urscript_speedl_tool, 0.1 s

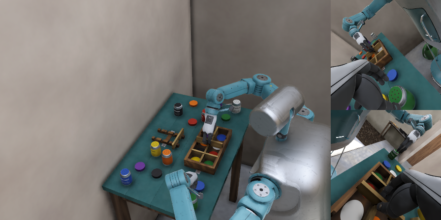R 134 1082 1097, -2 100 0, -45 0 -89, 8, tips 15 34 124, 21 57 125, 4 58 125. L 23 1057 775, 0 100 0, -34 0 -94, 56, tips 15 -11 124, 21 -83 126, 4 -83 125. Base. Camera 2004, -5 62 78, 100 8 0

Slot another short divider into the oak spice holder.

speedl(in_tool([0.008, -0.013, -0.072, 0.11, 0.08, 0.00]), a=5) # right
rq_move(220) # right
set_thumb([-0.001, -0.021, 0.001]) # right
set_index([0.000, 0.021, 0.002]) # right
set_middle([0.000, 0.015, 0.000]) # right
speedl(in_tool([0.000, 0.000, 0.000, 0.00, 0.00, 0.00]), a=5) # left
rq_move(104) # left
set_thumb([0.000, 0.000, 0.000]) # left
set_index([0.000, 0.000, 0.000]) # left
set_middle([0.000, 0.000, 0.000]) # left
set_base([0.000, 0.000, 0.00])
